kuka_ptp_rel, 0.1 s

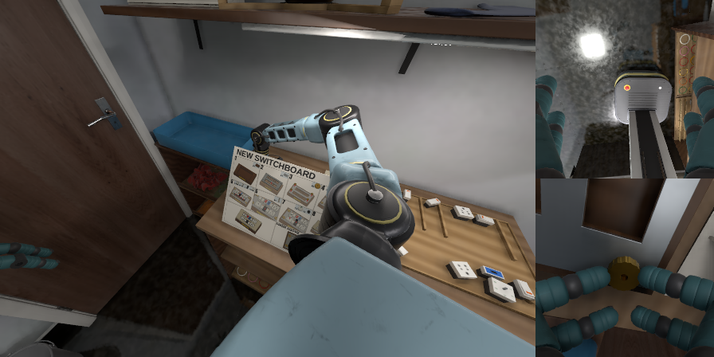R joints 87 72 -115 72 -79 60 62, 470 -519 42, 7 4 -100, -43 90 0, 19, tips 18 -18 109, 19 17 109, -19 13 107, -19 -13 107. L joints 118 30 -115 84 -65 83 -42, 523 142 271, 0 0 -100, 0 -100 0, 112, tips 19 66 131, 19 -66 131, -19 -66 131, -19 66 131. Torso joints 703. Base. Head -54 46. Camera 101 -67 625, 40 -57 -72, -81 -58 0

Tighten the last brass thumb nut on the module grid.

R: PTP_REL {A1 1.75, A2 -0.18, A3 -2.36, A4 0.10, A5 -0.53, A6 -0.49, A7 12.39}
R: GRIP(3.4)
R: SET_index({index_x 0.0, index_y 1.2, index_z 1.1})
